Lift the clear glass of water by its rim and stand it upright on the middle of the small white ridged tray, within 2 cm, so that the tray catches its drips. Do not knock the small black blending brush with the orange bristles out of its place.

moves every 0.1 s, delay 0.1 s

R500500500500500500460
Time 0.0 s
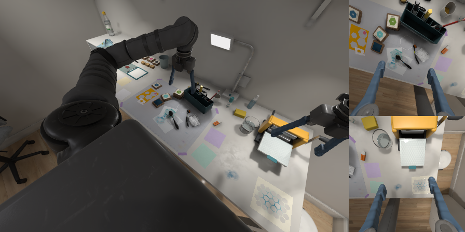C553 R614604294500600500586500449124e639544215 L511607375500600500586500449124e432563360

R500502505501499499460
R499504512503498498460
R497510526507495496500
R495516542510493494500
R493521555513491493460
R492523564514491493460
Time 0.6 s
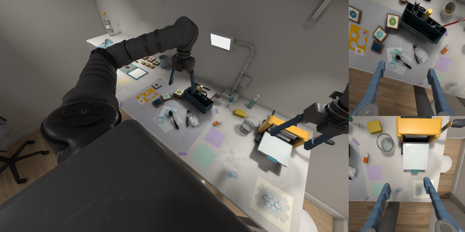C553 R613608303504600507588500453075e638548221 L512607375500600500586500449124e432563360

R492525567515490492473
R492527569515490492500
R492530568515490492500
R492533567516490492500
R492539561516490492500
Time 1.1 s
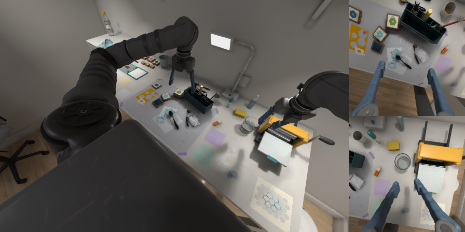C553 R610618329511596526594499465044e631561235 L512607375500600500586500449124e432563360

R493545554516490491500
R495543541514491492500
R497537526512492493500
R499525514509494495500
R499515506
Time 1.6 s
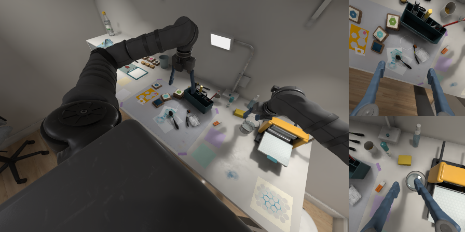C553 R607634346516588544597495476044e626576239 L512607375500600500586500449124e432563360

hold
hold
hold
hold
R501508500
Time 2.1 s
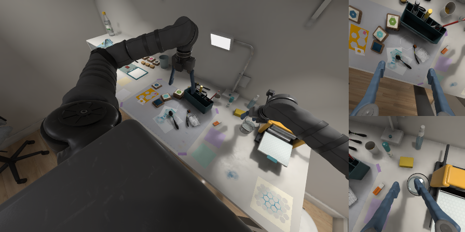C553 R607636347516586547597494478044e626577238 L511607375500600500586500449124e432563360

R501517500
R501527500
R500533501500500500488
R500530500
R500523500
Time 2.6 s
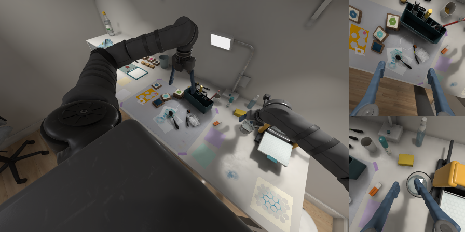C553 R607645347516587547597494478044e624582238 L511607375500600500586500449124e432563360

hold
R500506500
hold
R500501500500500500468
R500501500
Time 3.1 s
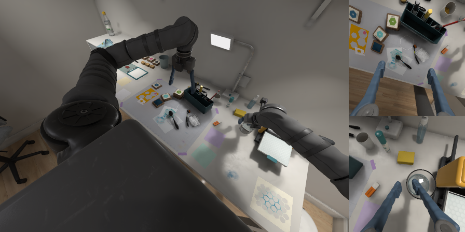C553 R607649347516586547597494478026e624584238 L511607375500600500586500449124e432563360

hold
hold
hold
hold
R500494500
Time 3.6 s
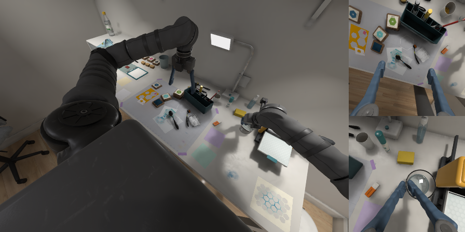C553 R607649347516586547597494478004e624584238 L511607375500600500586500449124e432563360

R499486500
R495472501500498500500
R489461502500496500500
R474460504500493499500
R459467506500491499500
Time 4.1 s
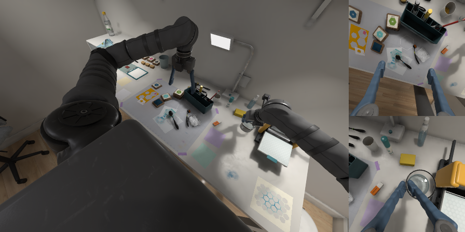C553 R604639348514587548598494481004e625580239 L511607375500600500586500449124e432563360

R443479509500489499500
R433489511500488500500
R427495512500488500500
R425497512501488500500
R424498511501488500500
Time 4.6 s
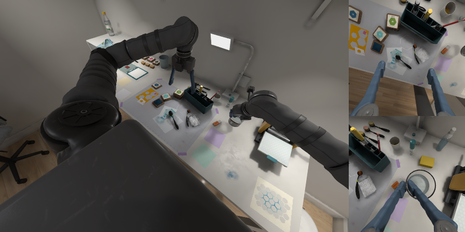C553 R579634352507587550600494496004e619579248 L511607375500600500586500449124e432563360

R424499511501488500500
R424499511500488500500
R424499511500488499500
R424499511500488499500
R425500511500488499500
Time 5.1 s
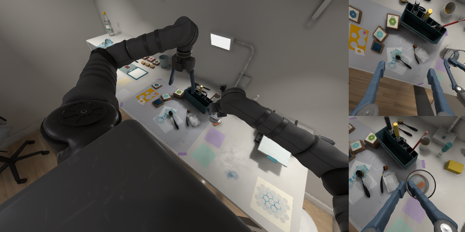C553 R550634356499586550599494512004e605580260 L511607375500600500586500449124e432563360

R430504510500488500500
R438508509500488500500
R456512506501489500500
R472514503501491500500
R487511501
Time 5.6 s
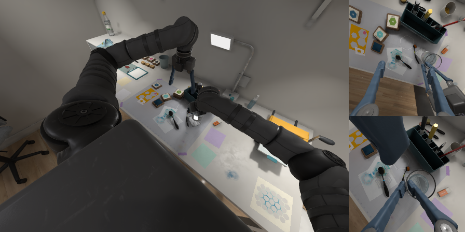C553 R528637359492587550596494526004e594582268 L511607375500600500586500449124e432563360

hold
hold
hold
hold
R500504500
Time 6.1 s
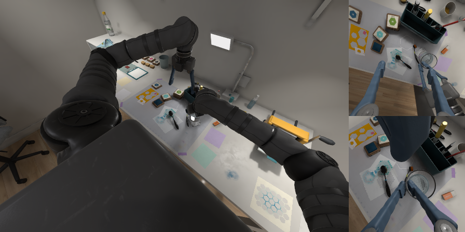C553 R526640359490586549595494530004e592584268 L511607375500600500586500449124e432563360

R500510500
R500515499
R500516499
R501514499
R501510500
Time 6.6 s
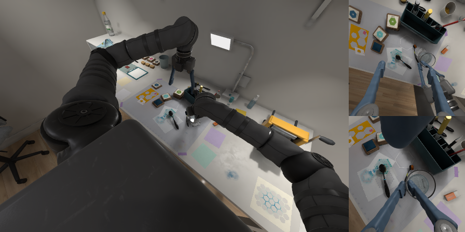C553 R526645359490586549595494530004e591587267 L511607375500600500586500449124e432563360

R501506500
R500504500500500500538
R500502500
R500502500
hold
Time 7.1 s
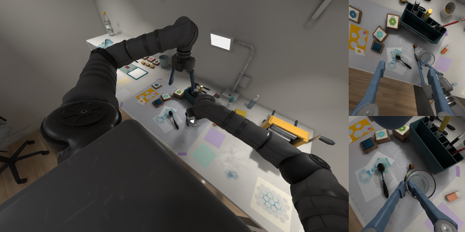C553 R526647359490586549595494530021e591588267 L511607375500600500586500449124e432563360

hold
hold
hold
hold
R500494500e502493502
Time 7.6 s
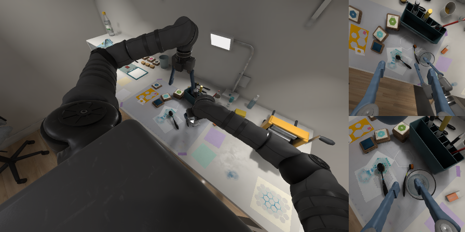C553 R526647359490586549595494530044e591588267 L511607375500600500586500449124e432563360

R500487500
R500472499
R501460497
R503451489
R504449478
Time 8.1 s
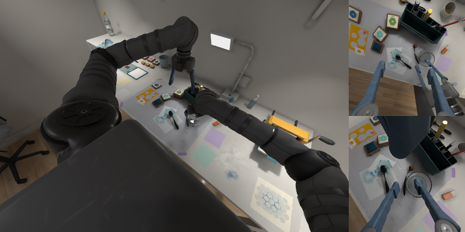C553 R527636358490586550595494530044e593582268 L511607375500600500586500449124e432563360

R506453468
R506459463
R506469467
R504479475
R503488485
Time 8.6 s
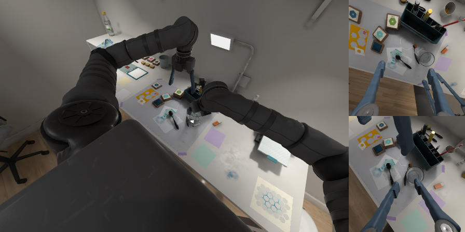C553 R529621346490586550595494530044e603573265 L511607375500600500586500449124e432563360

hold
hold
hold
hold
hold
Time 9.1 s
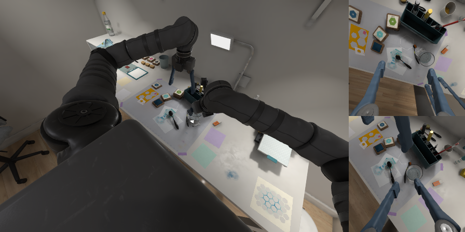C553 R529620344490586550595494530044e604572264 L511607375500600500586500449124e432563360

hold
hold
hold
hold
hold
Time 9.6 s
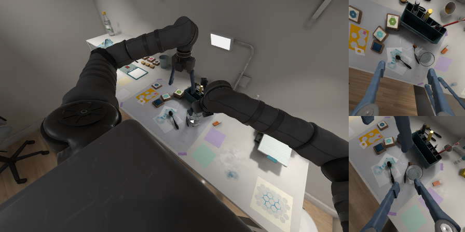C553 R529620344490586549595494530044e604572264 L511607375500600500586500449124e432563360

done
